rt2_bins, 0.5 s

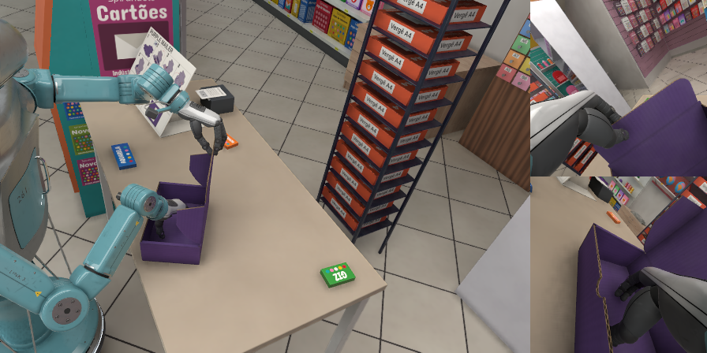R 512 -6 16, 1 0 -100, 75 66 1, 58, tips 13 7 123, 21 79 125, 4 81 125. L 619 35 275, 24 -22 -94, -95 13 -28, 0, tips 15 -41 124, 20 -53 125, 5 -53 125. Base. Camera 567 -792 897, 19 74 -64, 98 -13 13

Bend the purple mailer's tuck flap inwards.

0 128 128 128 128 128 128 112 128 128 128 129 129 129 128 128 128 114 130 128 120 64 130 255 129 125 126 128 131 126 128 130 127 128 128 128
